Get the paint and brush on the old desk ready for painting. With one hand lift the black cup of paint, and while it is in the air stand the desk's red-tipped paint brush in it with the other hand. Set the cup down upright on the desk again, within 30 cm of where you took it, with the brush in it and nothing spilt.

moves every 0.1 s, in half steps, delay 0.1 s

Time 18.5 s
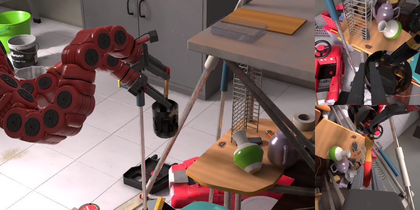C531 R502678592561567542493452587015e442662529 L504721620577563490494492401009e410692603

hold
hold
hold
R497510503
R497524506
R496546510
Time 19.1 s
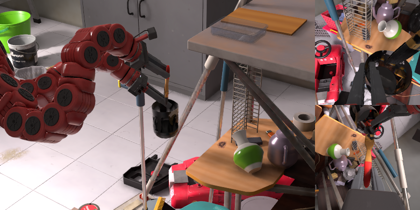C531 R502677593562567542490454588015e442662530 L504721620577563490494492401009e410692603

R496564513
R495578514e482560508
R494584516e477566511
R494580516
R495576514
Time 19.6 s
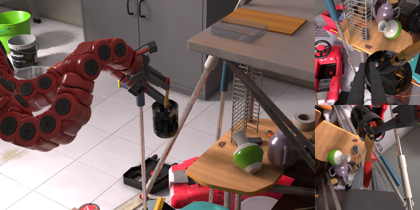C531 R501690596562566542490454588015e439671531 L504721620577563490494492401009e410692603

R496560513
R496546510
R496534507
R496522507e495526512
R497514506
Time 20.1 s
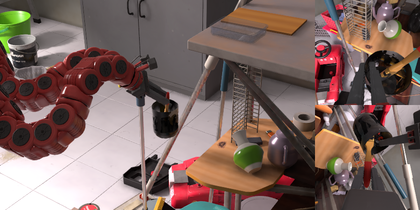C531 R501702598562567541490454588015e435679532 L504721620577563490494492401009e410692603

R497508503500500500521
hold
hold
hold
hold
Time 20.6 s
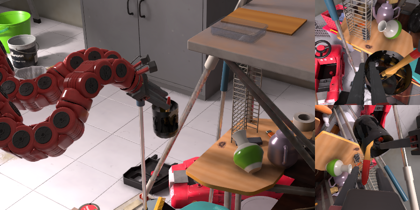C531 R501704598562567541490454588036e435681533 L504721620577563490494492401009e410692603

hold
R497496500
R488486495500496500500
R479478484500494500504
R474472460503496503500
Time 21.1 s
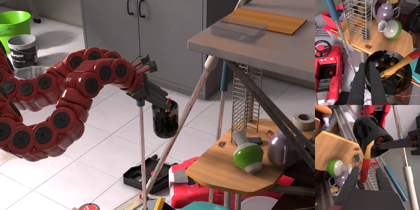C531 R500704598562567542489454588036e434681532 L504721620577563490494492401009e410692603

R478474432506500505511 L499496499
R493490400508510509500 L508496491
R510508378511518512508 L519498479
R524524363514524515500 L538498464500502500500
R530530358515528513507 L555498447
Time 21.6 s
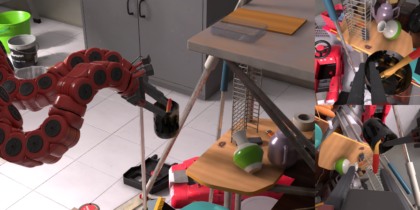C531 R498701585560567543493451587055e432681521 L505721619577563490494492401009e411692602

R530532358515528513500 L571498429
R529530360515528513506 L583500416499504499500
R528528370513528512500 L588500407
R526526381512526511500 L592500406497506500500
R520518408509520508500 L594500404
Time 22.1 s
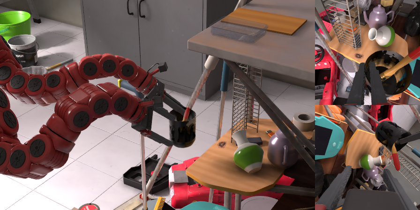C531 R505708554561569539516441579068e425685505 L521721604577563490493492401009e421689604

R513514431506514505500 L592502406497506500500e596464537
R508506459 L587510412e599454530
R502502480501504501503 L579518421
R500498494500502500500 L559534446497502500500
L538548467
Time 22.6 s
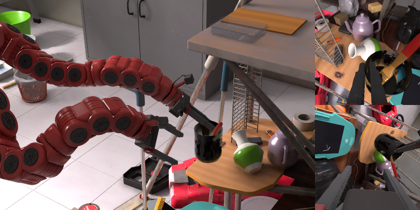C531 R507711543562570536524439575069e424686502 L538724587577563488490492401009e437683608

R497496503 L518552486e540476506
R497496503 L505546494e526484504
L499536499e519486503
L497524500e514488502
L497512503
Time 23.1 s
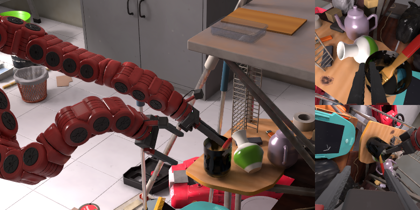C531 R507711543562570536525439575071e424686502 L543734582577563486490491401009e445678609

hold
hold
L497498500
hold
hold
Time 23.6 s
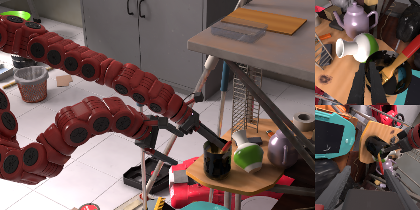C531 R507711543562570536525439575071e424686502 L543736582576563486490491401009e446677609

hold
L497498500500500500525
hold
hold
hold
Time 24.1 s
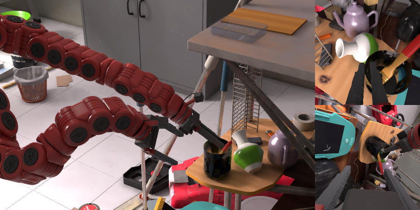C531 R507711543562570536525439575071e424686502 L543736582576563486490491401018e446677609

hold
hold
L493494502
L483486504
L468476506
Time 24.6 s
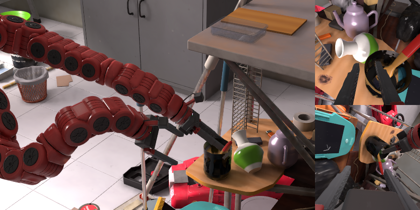C531 R507711543562570536525439575071e424686502 L543736582576563486490491401034e446677609

L448460510
L434446514500500500514
L426436520
L426426528500500500530e410508468
L430428536e415506445
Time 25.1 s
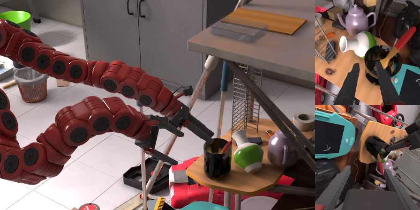C531 R507711543562570536525439575071e424686502 L532728584576563486489491401045e430682608

L434436540500498500518e427504432
L441454539e444502439
R499498501 L452468532e462506453
L467480519
hold
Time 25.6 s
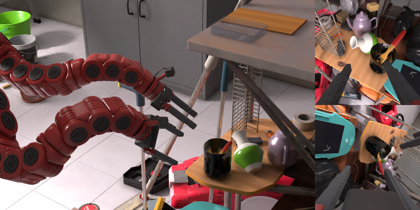C531 R507711543562570536524439575071e424686502 L521717590577563486490490401070e420683599

R497496500
hold
hold
L499498501
hold
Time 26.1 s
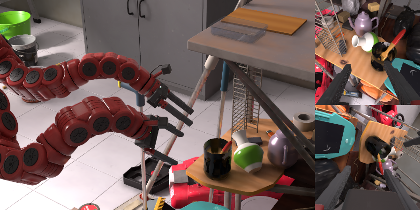C531 R507711543562570536525439575071e424686502 L519716591576563487490491401070e418683597

hold
hold
hold
hold
hold
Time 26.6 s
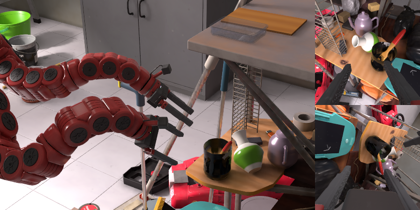C531 R507711543562570536525439575071e424686502 L519716591576563487490491401070e418683597

hold
hold
hold
hold
hold
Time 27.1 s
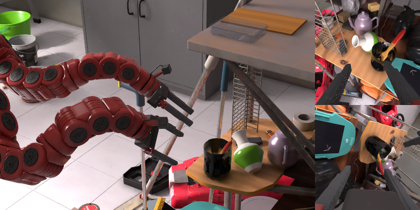C531 R507711543562570536525439575071e424686502 L519716591576563487490491401070e418683597

hold
hold
hold
hold
hold
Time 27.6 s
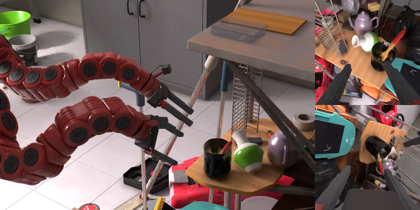C531 R507711543562570536525439575071e424686502 L519716591576563487490491401070e418683597

done
